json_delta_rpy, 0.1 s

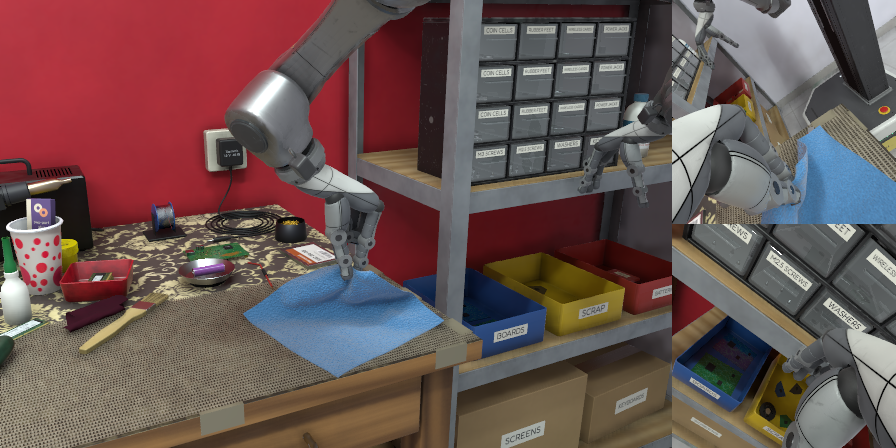R 337 17 841, 0 0 -100, 100 0 0, 104, tips 9 -10 133, 25 112 135, 7 113 135, -11 113 131. L 242 610 835, 1 0 -100, -4 100 0, 0, tips 17 -45 135, 19 -58 137, 7 -49 68, -12 -47 60. Camera -456 985 1148, 85 -43 -30, -45 -89 0

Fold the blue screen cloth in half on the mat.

{"left": {"position": {"x": -2.3, "y": 10.1, "z": 0.2}, "rotation": {"roll": -0.2, "pitch": -0.2, "yaw": -3.7}}}
